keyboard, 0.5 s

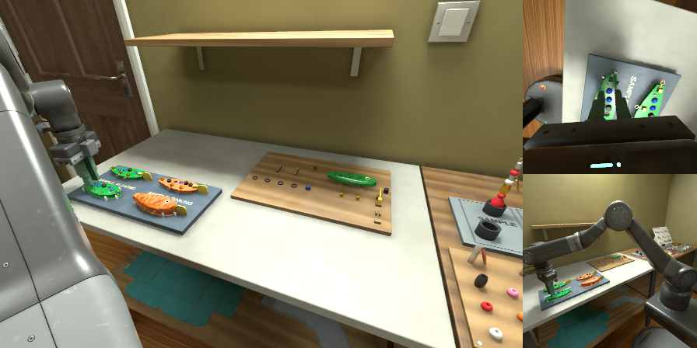R -488 369 597, 0 100 0, 9 0 100, 17. Base. Camera 421, -2 53 85, 100 3 0

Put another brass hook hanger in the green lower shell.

> d119 r14 w15 e5 z3
